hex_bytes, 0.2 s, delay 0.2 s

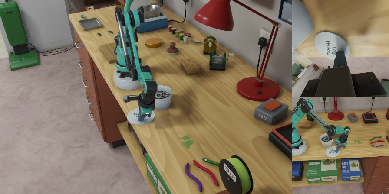R -68 733 980, -25 91 33, 14 37 -92, 0. Camera 1632, -4 55 84, 100 7 0

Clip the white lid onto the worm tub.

8208D27AB800800800FFF
